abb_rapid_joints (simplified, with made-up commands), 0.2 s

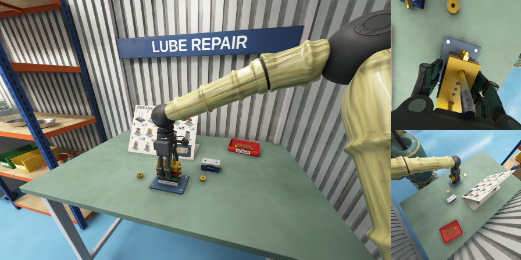R joints 140 14 58 108 -44 -66 -6, 592 96 76, 0 0 -100, -97 25 0, 66. Torso joints 408. Base. Camera 143 -3 434, 93 -2 -38, -3 -100 0
MoveAbsJ [140.4,13.8,57.9,108.2,-44.1,-66.1,-5.7], v10, fine, tool0;
g_MoveTo 66.3;
Set_torso [408.3];
Set_base [0.0,0.0,0.0];

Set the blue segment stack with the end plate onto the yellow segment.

MoveAbsJ [141.3,14.1,58.4,107.4,-43.2,-67.4,-6.4], v80, fine, tool0;
